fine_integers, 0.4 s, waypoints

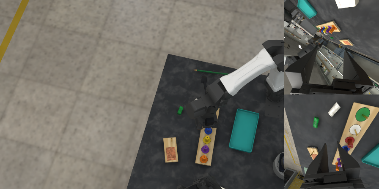R 361 -145 72, 20 10 -98, -92 -34 -22, 30. L 302 141 120, 16 -85 -50, 79 42 -45, 75. Camera 342 571 1801, 13 -40 -91, -98 -17 -7
36095,-14464,7207,-24134,16783,-1517,3041,30186,14130,11984,9347,21214,-11002,7500

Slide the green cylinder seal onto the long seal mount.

39993,-17169,6390,-20156,18338,2710,3043,30173,14124,11964,9354,21225,-11006,7500
